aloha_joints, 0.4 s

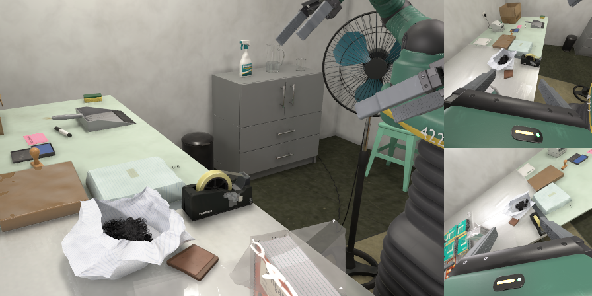R joints 122 87 138 143 115 -70 40, 351 -308 464, 73 10 -67, -6 -97 -22, 110. L joints 5 -5 -9 146 79 53 29, 397 84 393, 44 -71 -55, -90 -35 -26, 110. Torso joints 796. Base. Camera 821 550 572, -30 -88 -38, -95 32 -1
[0.096, -0.082, -0.150, 2.547, 1.373, 0.926, 0.513, 1.00, 2.133, 1.524, 2.408, 2.495, 2.006, -1.213, 0.699, 1.00, 0.796, 0.000, 0.000, 0.000]

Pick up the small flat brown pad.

[0.097, -0.080, -0.152, 2.546, 1.370, 0.930, 0.511, 1.00, 2.133, 1.523, 2.408, 2.498, 2.005, -1.212, 0.703, 1.00, 0.796, 0.022, -0.095, 0.063]
